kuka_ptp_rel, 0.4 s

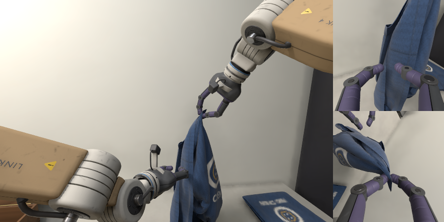R joints 145 6 -125 38 -70 51 97, 562 -179 552, 57 31 -76, 59 50 64, 0, tips 0 -7 147, 0 9 148. L joints 131 0 -122 104 -26 -40 -101, 525 -78 377, 80 -53 -27, -51 -85 16, 19, tips 0 19 144, 0 -16 144. Torso joints 504. Base. Head -6 9. Camera 114 -10 632, 98 -10 -16, -10 -100 0

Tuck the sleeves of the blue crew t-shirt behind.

R: PTP_REL {A1 -0.01, A2 0.16, A3 0.47, A4 0.28, A5 -0.30, A6 -0.58, A7 0.10}
L: PTP_REL {A1 -5.94, A2 4.27, A3 -2.32, A4 -6.83, A5 13.84, A6 6.38, A7 -15.03}
L: GRIP(30.6)
L: SET_thumb({thumb_x 0.0, thumb_y 8.4, thumb_z 3.4})
L: SET_index({index_x 0.0, index_y -12.4, index_z 5.2})
